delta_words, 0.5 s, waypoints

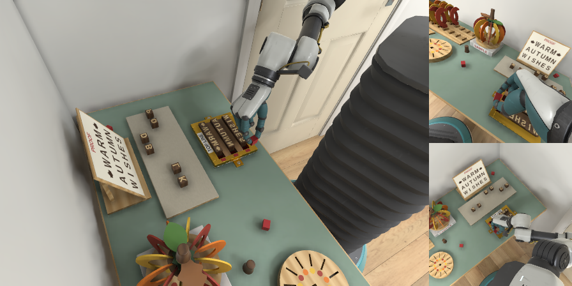R 142 509 439, 21 94 -27, -80 0 -59, 7, tips 15 31 124, 16 61 126, 7 45 63, -10 43 56, -22 42 51. Base. Camera 597, 6 78 63, 100 -8 0

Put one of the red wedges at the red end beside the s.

R left 10 down 30 away 24 cw 9 close 7t501513496i502488496m500499500r500500500l501499501 B500500500
